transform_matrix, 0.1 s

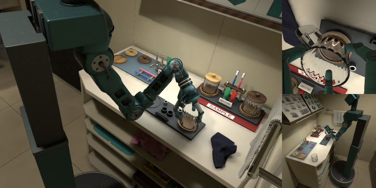R 491 -116 79, 16 -24 -96, -3 97 -25, 86, tips 0 -53 152, 43 25 152, -45 26 152. Base. Camera -155 -635 821, 44 64 -63, 86 -51 8
matrix: -0.986 -0.034 0.161 0.491 -0.073 0.968 -0.242 -0.116 -0.147 -0.251 -0.957 0.079; gripper: 0.086; thumb: 0.000 -0.053 0.152; index: 0.043 0.025 0.152; middle: -0.045 0.026 0.152
base: 0.000 0.000 0.000

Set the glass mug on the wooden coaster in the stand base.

matrix: -0.986 -0.035 0.160 0.491 -0.074 0.967 -0.244 -0.116 -0.147 -0.253 -0.956 0.078; gripper: 0.073; thumb: 0.000 -0.052 0.152; index: 0.042 0.025 0.152; middle: -0.045 0.026 0.153
